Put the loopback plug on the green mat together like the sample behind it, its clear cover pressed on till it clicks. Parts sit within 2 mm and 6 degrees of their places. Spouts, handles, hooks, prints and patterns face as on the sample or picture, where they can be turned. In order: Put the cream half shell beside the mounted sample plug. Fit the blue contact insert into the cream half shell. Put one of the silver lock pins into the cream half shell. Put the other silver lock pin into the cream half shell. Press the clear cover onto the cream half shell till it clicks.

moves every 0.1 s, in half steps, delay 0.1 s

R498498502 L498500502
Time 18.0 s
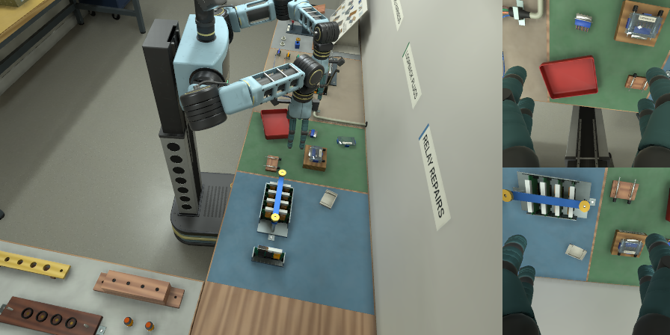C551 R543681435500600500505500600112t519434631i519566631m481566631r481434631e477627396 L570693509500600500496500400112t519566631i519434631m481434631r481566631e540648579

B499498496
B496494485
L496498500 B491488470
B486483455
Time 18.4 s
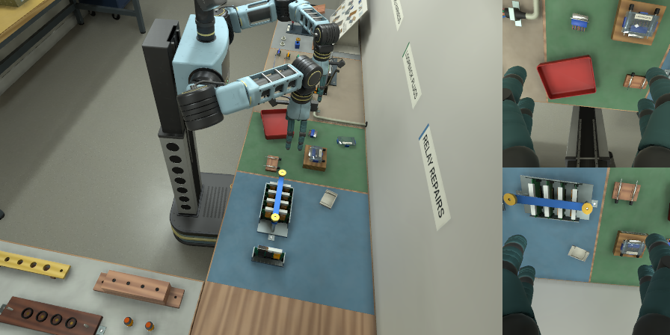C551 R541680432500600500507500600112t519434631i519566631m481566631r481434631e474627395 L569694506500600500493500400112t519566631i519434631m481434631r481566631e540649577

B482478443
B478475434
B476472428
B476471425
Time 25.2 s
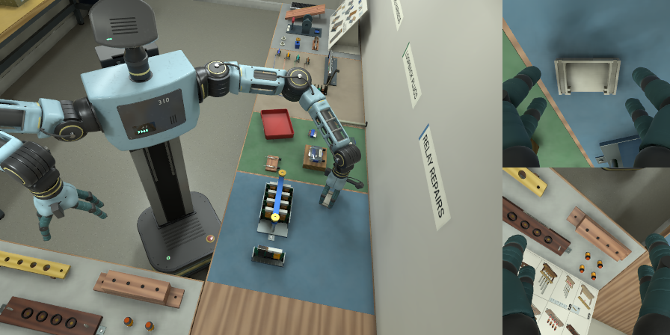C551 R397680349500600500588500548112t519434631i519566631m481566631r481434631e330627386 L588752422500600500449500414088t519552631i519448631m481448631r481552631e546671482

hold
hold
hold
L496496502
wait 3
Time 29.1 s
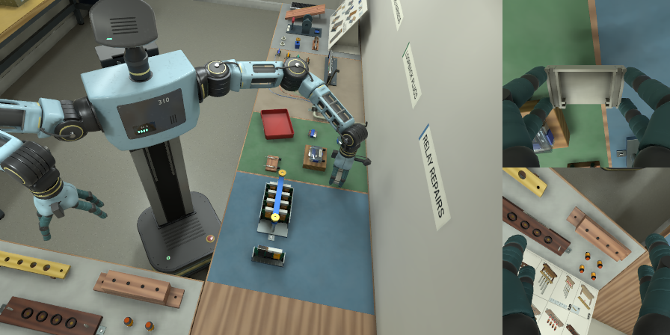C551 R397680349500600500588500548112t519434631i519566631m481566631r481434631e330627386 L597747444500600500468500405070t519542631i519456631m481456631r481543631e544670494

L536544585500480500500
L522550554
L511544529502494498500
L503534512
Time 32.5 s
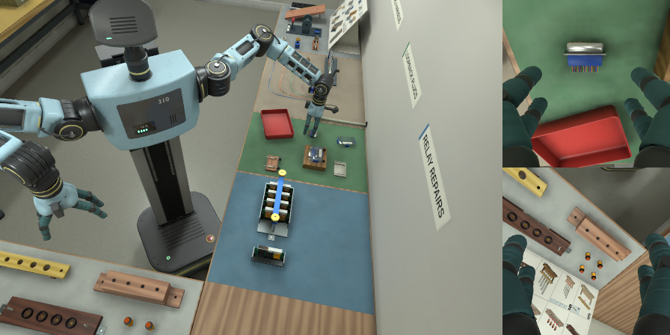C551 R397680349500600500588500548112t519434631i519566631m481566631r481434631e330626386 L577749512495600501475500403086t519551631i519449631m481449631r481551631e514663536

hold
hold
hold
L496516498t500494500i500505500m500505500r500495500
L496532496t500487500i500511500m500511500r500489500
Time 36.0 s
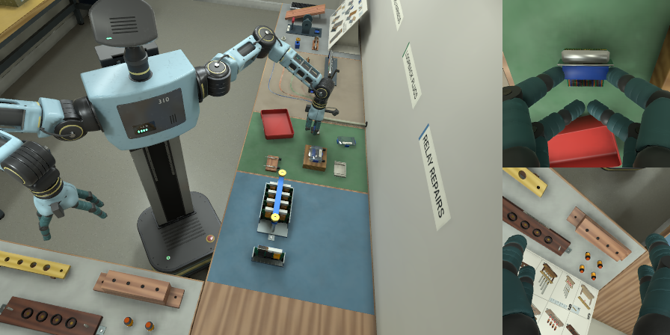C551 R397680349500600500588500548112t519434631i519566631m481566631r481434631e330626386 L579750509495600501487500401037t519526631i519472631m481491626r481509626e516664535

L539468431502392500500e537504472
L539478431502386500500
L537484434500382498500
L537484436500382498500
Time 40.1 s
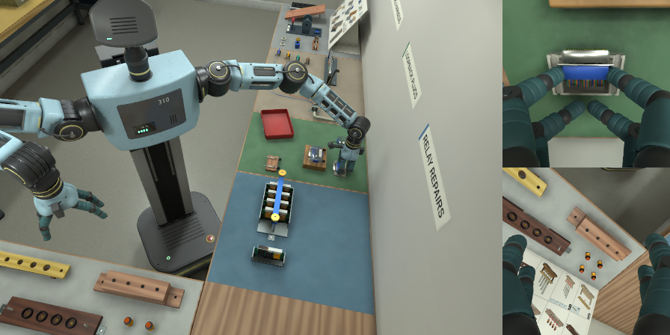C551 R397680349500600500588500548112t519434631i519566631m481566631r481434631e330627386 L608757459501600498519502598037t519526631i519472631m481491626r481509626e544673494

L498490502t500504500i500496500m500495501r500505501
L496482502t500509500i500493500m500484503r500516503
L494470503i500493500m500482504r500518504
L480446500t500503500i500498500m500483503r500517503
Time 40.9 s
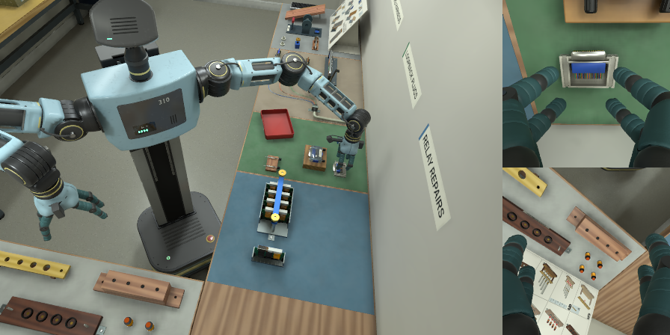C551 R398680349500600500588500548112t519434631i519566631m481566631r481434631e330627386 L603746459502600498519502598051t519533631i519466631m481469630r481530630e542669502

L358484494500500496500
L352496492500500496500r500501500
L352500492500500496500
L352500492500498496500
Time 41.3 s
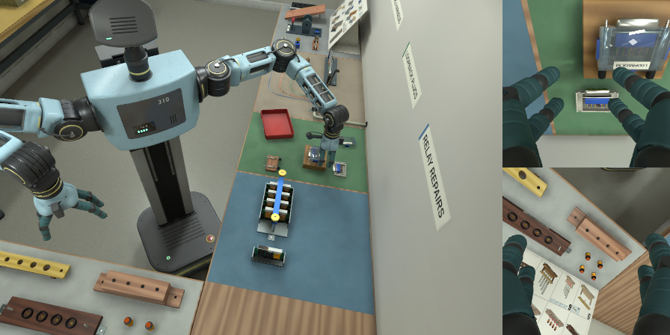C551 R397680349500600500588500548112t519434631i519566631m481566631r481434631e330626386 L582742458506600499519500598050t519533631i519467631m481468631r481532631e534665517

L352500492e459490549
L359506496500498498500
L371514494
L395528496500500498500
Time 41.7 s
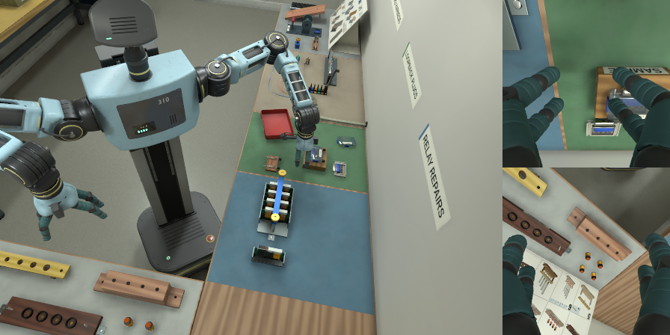C551 R397680349500600500588500548112t519434631i519566631m481566631r481434631e330626386 L559742457509600499518500598050t519533631i519467631m481468631r481532631e527663525

L421538497
L454538499
L478532500
L490520503
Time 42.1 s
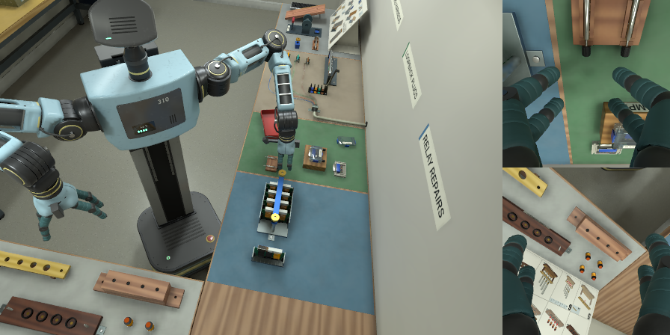C551 R397680349500600500588500548112t519434631i519566631m481566631r481434631e330626386 L545747456511599499518499598050t519533631i519467631m481468631r481532631e526663526

L496510502
hold
hold
hold
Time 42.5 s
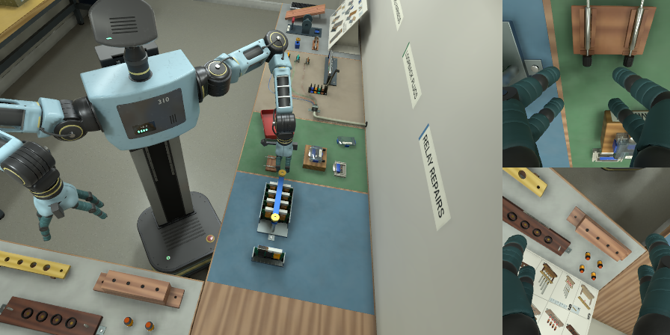C551 R397680349500600500588500548112t519434631i519566631m481566631r481434631e330626386 L544750456510599498518500598050t519533631i519467631m481468631r481532631e527663526

L498516504t500488500i500512500m500511500r500489500
L498532504t500497500i500504500m500504500r500496500
L499540506t500494499i500511498m500511498r500489498
L498536504t500495500i500506500m500505500r500496500
L498524504t500496500i500505500
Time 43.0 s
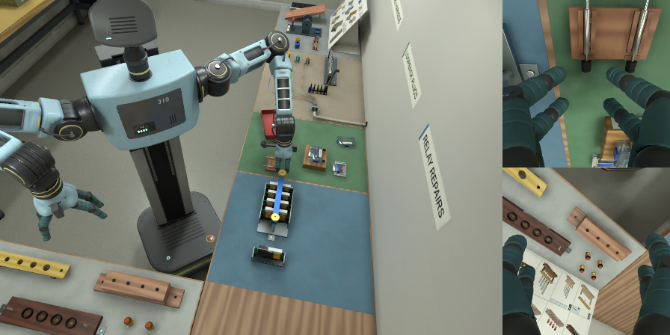C551 R397680349500600500588500548112t519434631i519566631m481566631r481434631e330626386 L544754457510599499518500598038t519527631i519473631m481474631r481526631e528663524

L498514502t500496501i500503501m500502501r500498501
Lt500497499i500505499m500505499r500495499
Lt500492498i500512497m500512497r500488497
Lt500498499i500503499m500503499r500498499
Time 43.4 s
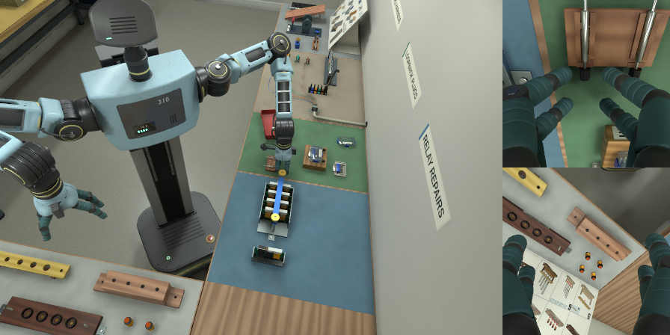C551 R397680349500600500588500548112t519434631i519566631m481566631r481434631e330626386 L544757457510599498518500598026t519522631i519479631m481479631r481522631e529663523

Lt500501501i500497501m500497501r500502501
hold
hold
Lt500496501i500504501m500504501r500497501
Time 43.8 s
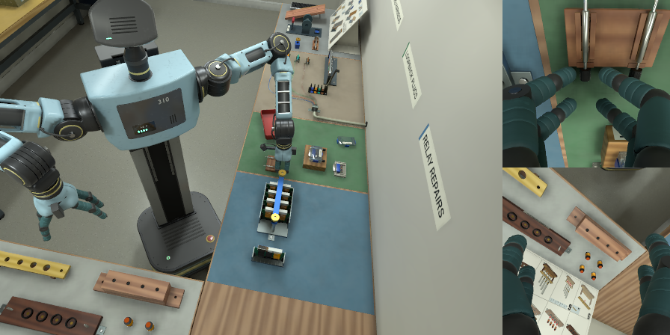C551 R397680349500600500588500548112t519434631i519566631m481566631r481434631e330626386 L544757457510599499518500598022t519520631i519481631m481481630r481519630e529663523

Lt500495500i500505500m500504500
Lt500495500m500505500r500496500
Lt500494500i500506500m500505500r500495500
Lt500494500i500506500m500505500r500495500
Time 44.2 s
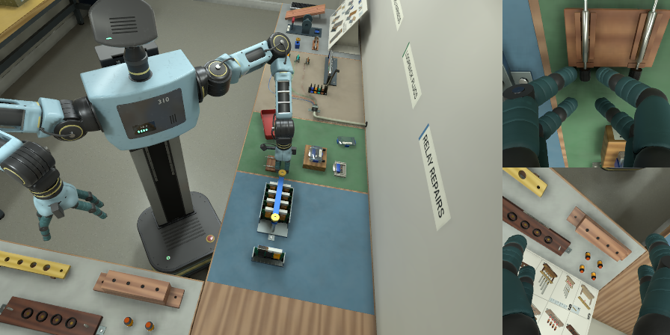C551 R397680349500600500588500548112t519434631i519566631m481566631r481434631e330626386 L544757457510599498518500598016t519516631i519484631m481483631r481517631e529663523

Lt500494500m500505500r500495500
Lt500494500i500506500m500505500r500495500
Lt500499499i500501499m500505500r500495500
Lt500500499i500501499m500505500r500495500
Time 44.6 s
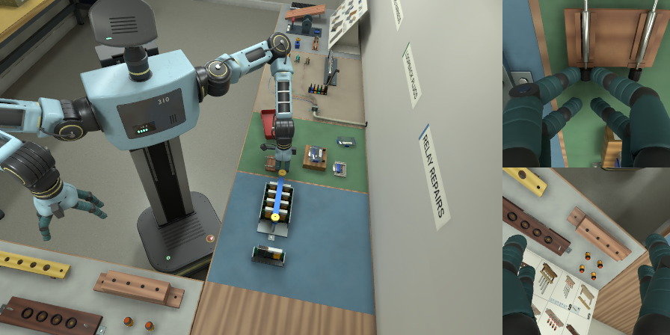C551 R397680349500600500588500548112t519434631i519566631m481566631r481434631e330626386 L544757457510599498518500598007t518511632i519488632m481489631r481512631e529663523

Lm500505500r500495500
Lm500504500r500495500
Lt500495498i500508497m500505497r500495497
Lt500491496i500514494m500511494r500490494
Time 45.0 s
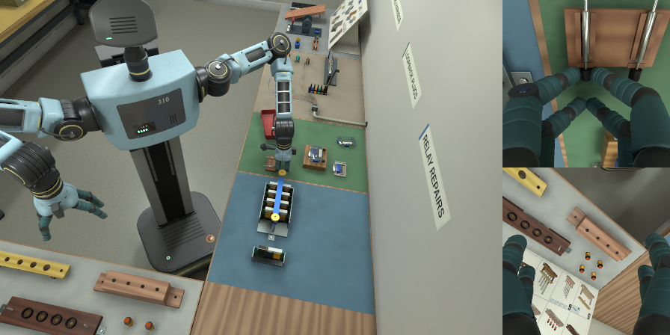C551 R397680349500600500588500548112t519434631i519566631m481566631r481434631e330626386 L544757457510599498518500598008t518512631i519487631m481493632r481507631e529663523

Lt500488495i500518492m500515491r500486491
Lt500491496i500515494m500512494r500489494
Lt500494498i500509496m500506497r500494497
Lt500496499i500508497m500504498r500495498
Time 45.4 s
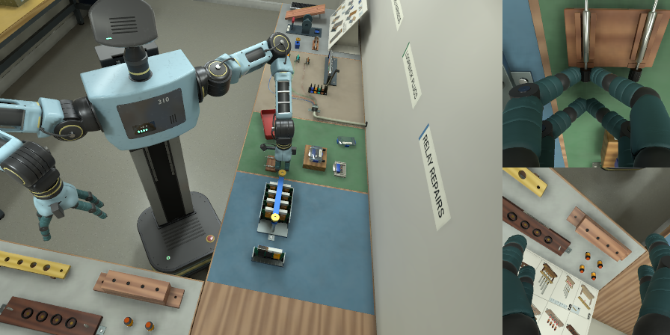C551 R397680349500600500588500548112t519434631i519566631m481566631r481434631e330626386 L544757457510599498518500598005t518510630i519489631m481495630r481506630e529663523

Lr500495498
hold
Lt500495498i500508497
L498498502
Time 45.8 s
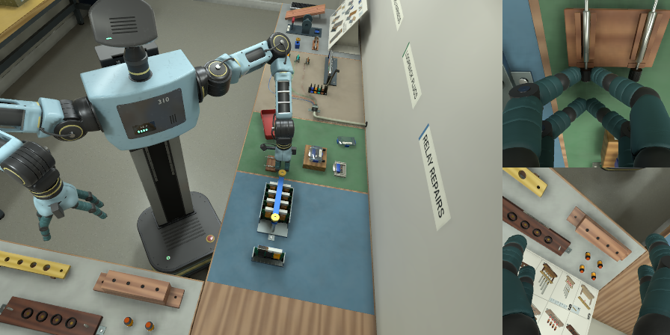C551 R397680349500600500588500548112t519434631i519566631m481566631r481434631e330626386 L544757457510599498518500598006t518511631i519489631m481494630r481507630e529663523

L498486502
L502470502
L524450497e486502516
L554438496
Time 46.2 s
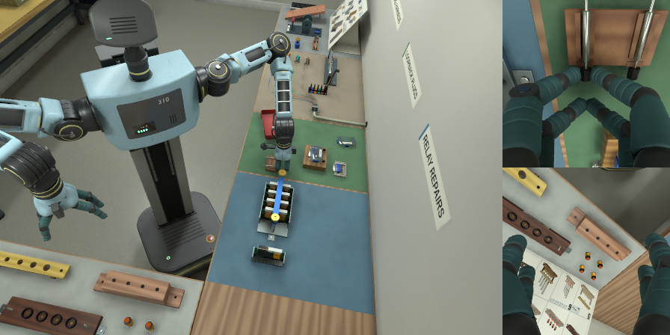C551 R397680349500600500588500548112t519434631i519566631m481566631r481434631e330626386 L544756457510599498518500598006t518510631i519488631m481494630r481507630e529663524

L588446492t500494498i500509497m500506497r500494498
L614460489i500511496m500508497r500492497
L629476488t500492497i500512495m500509496r500491496
L637484487t500491496i500514494m500511495r500489495
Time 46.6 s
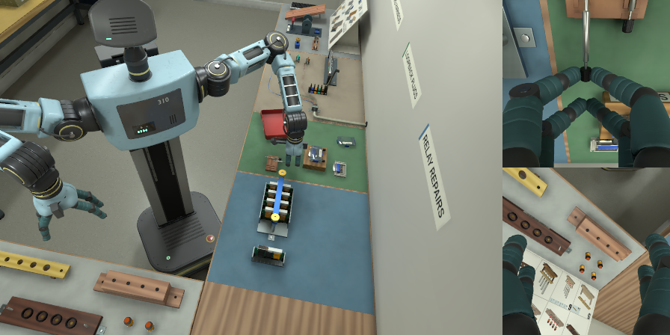C551 R397680349500600500588500548112t519434631i519566631m481566631r481434631e330626386 L556747456510599499518500598006t518510631i519488631m481494630r481506630e528664524

L639488487t500490496i500515493m500512494r500488494
L638488489t500490495i500517492m500514493r500487493
L638488489
L638488489500500498500r500487493
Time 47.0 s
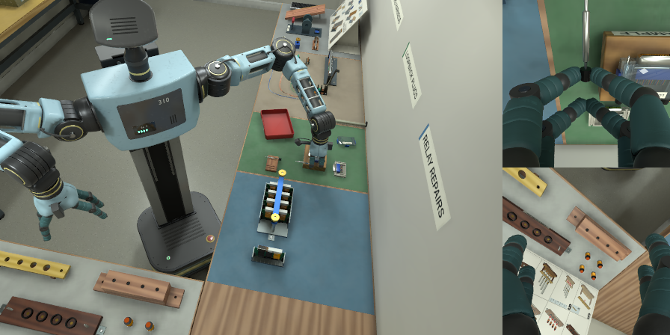C551 R397680349500600500588500548112t519434631i519566631m481566631r481434631e330627386 L578745453509600498518500598005t518510631i519489631m481495630r481506630e535666516

L637492487t500490496
L635498487
L625516488
L608534492e529526380
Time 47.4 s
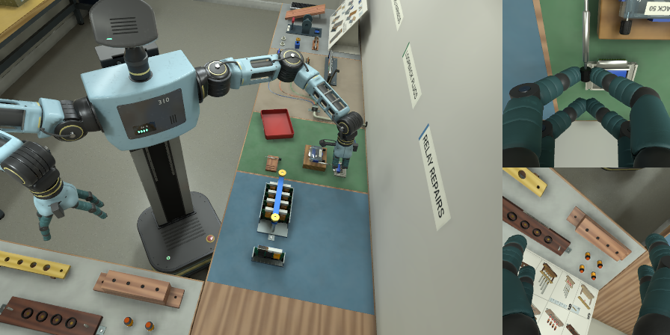C551 R397680349500600500588500548112t519434631i519566631m481566631r481434631e330627386 L601744451508600498518500598005t518510630i519489631m481495630r481506630e542668502

L574552496
L544558499
L520552500
L506538501
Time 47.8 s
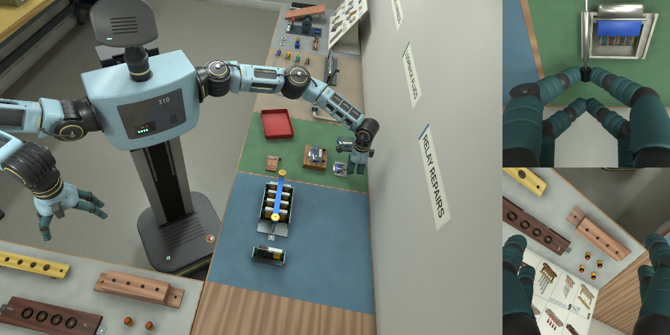C551 R398680349500600500588500548112t519434631i519566631m481566631r481434631e330626386 L615751450508600498518501598005t518510630i519489631m481495630r481506630e545673485

L502522502
Lt500493498i500512495m500509496r500492496
Lt500496499i500508497m500505498r500496498
hold
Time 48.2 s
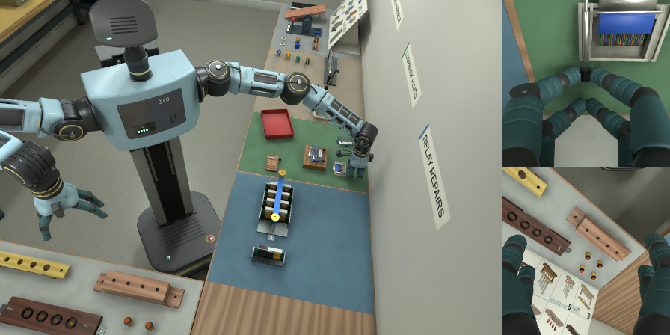C551 R397680349500600500588500548112t519434631i519566631m481566631r481434631e330626386 L617756450509600498518500598005t518510631i519489631m481495630r481506630e545676481

hold
L496498500500502500500
L496500500
L496502500
L498506500
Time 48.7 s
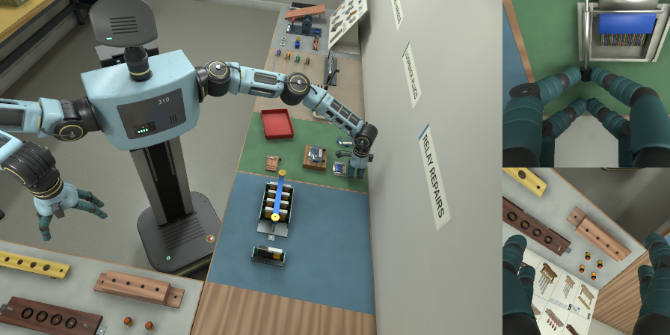C551 R397680349500600500588500548112t519434631i519566631m481566631r481434631e330626386 L616756450510600498519500598006t518510631i519489631m481494630r481507630e545676481

L498506500
L498506500
L498504500
L496504500
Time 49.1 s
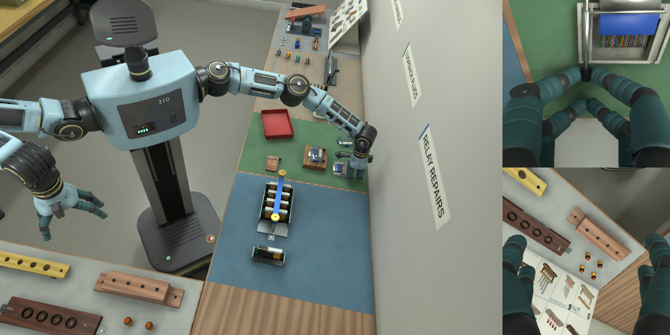C551 R397680349500600500588500548112t519434631i519566631m481566631r481434631e330626386 L617758450510600498519500598006t518510631i519489631m481494630r481507630e545677480

L496504500
hold
hold
hold
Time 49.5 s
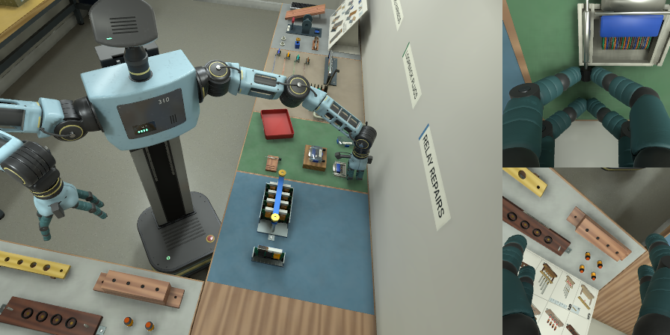C551 R397680349500600500588500548112t519434631i519566631m481566631r481434631e330626386 L616759449510600498519500598006t518510631i519489631m481494630r481507630e545677480

hold
Lt500497499i500504499m500503499r500497499
L498496500t501500500i500500501m500500501r500501500
L498494500t500502500i500498500m500498500r500502500
L498490500t500504500i500496500m500496500r500504500
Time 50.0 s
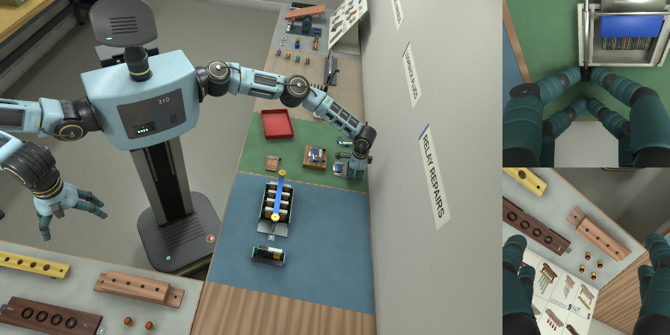C551 R397680349500600500588500548112t519434631i519566631m481566631r481434631e330626386 L616759450510600498519500598007t518511631i519488632m481494631r481507630e545677480

L498482502t500510500i500490499m500488500r500510500
L496470502i500492499m500488500r500510500
L486442504t500505499i500495499r500509500
L473420507t500501500i500499500m500495500
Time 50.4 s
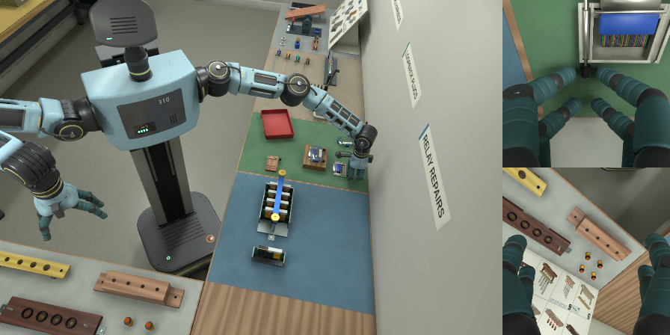C551 R397680349500600500588500548112t519434631i519566631m481566631r481434631e330626386 L616756449509600498519500598022t519519631i519481631m481485631r481515631e545676481

L439418517
L406432526
L379458534
L365478537r500500501
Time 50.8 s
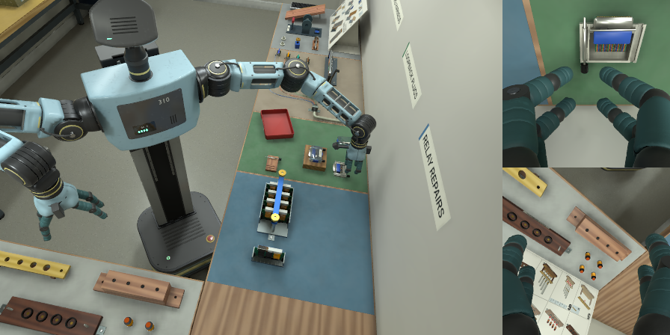C551 R397680349500600500588500548112t519434631i519566631m481566631r481434631e330626386 L609745451510599498519500598025t519520631i519479631m481481631r481520630e544669496

L361492537
L359498538
L359500538e439488589
L359500538e435488582
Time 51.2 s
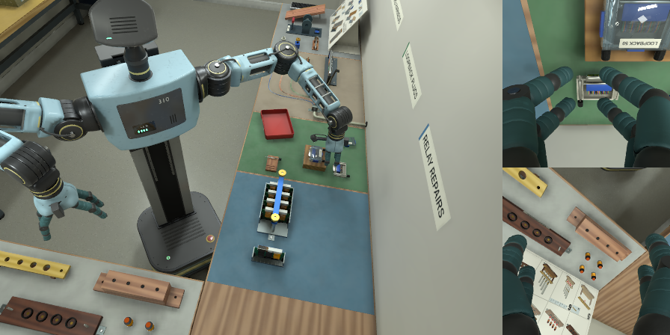C551 R397680349500600500588500548112t519434631i519566631m481566631r481434631e330626386 L588742457511599498519500598025t519520631i519479631m481480631r481520631e535666515

L359500538498500502500e432488574
L359500538e429484568
L365506537500500502500e432480560
L377514534e439482549
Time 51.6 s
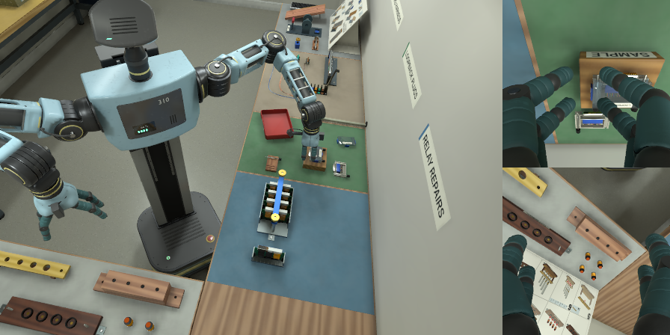C551 R397680349500600500588500548112t519434631i519566631m481566631r481434631e330626386 L566742464511599498519500598025t519520631i519479631m481480631r481520631e524663528

L400528527
L428538520
L457538511
L481532506
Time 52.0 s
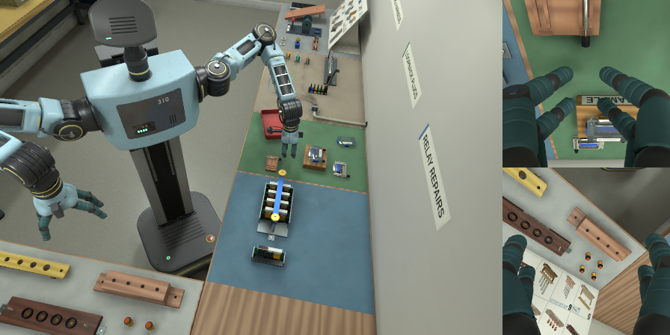C551 R397680349500600500588500548112t519434631i519566631m481566631r481434631e330626386 L549746468511599498519500598025t519520631i519479631m481480631r481520631e516661534

L492520503
hold
hold
hold
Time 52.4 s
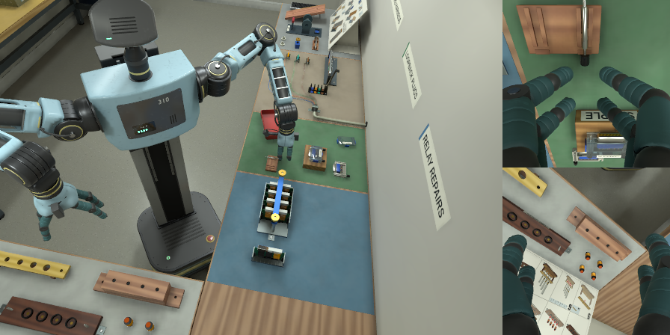C551 R397680349500600500588500548112t519434631i519566631m481566631r481434631e330626386 L546750469510599498519500598025t519520631i519479631m481480631r481520631e517661534

L498516500
L498534500
L498542500
L498536502500498500500
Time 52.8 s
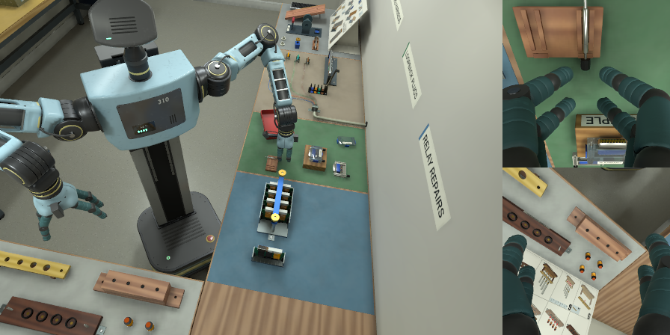C551 R397680349500600500588500548112t519434631i519566631m481566631r481434631e330626386 L546753469510599498519500598025t519520631i519479631m481480631r481520631e518661533

L498524502
L498514500
hold
hold
